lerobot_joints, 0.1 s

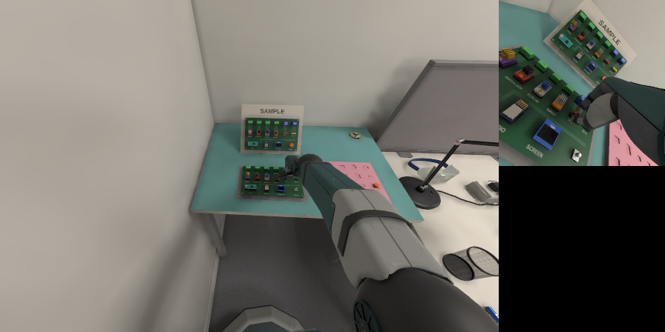R joints -81 35 87 18 0, 154 662 39, 0 5 -100, 17 98 5, 0, tips 16 36 125, 17 55 126, 6 45 64. Torso joints 477. Base. Head 83 49. Camera -51 250 605, 7 65 -76, 99 -11 0
{"j1.pos": -80.6, "j2.pos": 34.9, "j3.pos": 87.1, "j4.pos": 18.3, "j5.pos": 0.3, "grip.pos": 0, "thumb_x.pos": 15.9, "thumb_y.pos": 36.4, "thumb_z.pos": 124.8, "index_x.pos": 16.5, "index_y.pos": 54.7, "index_z.pos": 125.7, "middle_x.pos": 6.3, "middle_y.pos": 44.8, "middle_z.pos": 64.3, "t1.pos": 476.9, "forward.pos": 0.0, "left.pos": 0.0, "turn_left.pos": 0.0, "pan.pos": 83.4, "tilt.pos": 49.3}

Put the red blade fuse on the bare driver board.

{"j1.pos": -80.6, "j2.pos": 34.9, "j3.pos": 87.1, "j4.pos": 18.3, "j5.pos": 0.3, "grip.pos": 5, "thumb_x.pos": 15.9, "thumb_y.pos": 31.4, "thumb_z.pos": 124.8, "index_x.pos": 15.5, "index_y.pos": 59.7, "index_z.pos": 125.7, "middle_x.pos": 6.3, "middle_y.pos": 44.8, "middle_z.pos": 64.1, "t1.pos": 476.9, "forward.pos": -0.2, "left.pos": 0.0, "turn_left.pos": 0.0, "pan.pos": 83.5, "tilt.pos": 49.4}
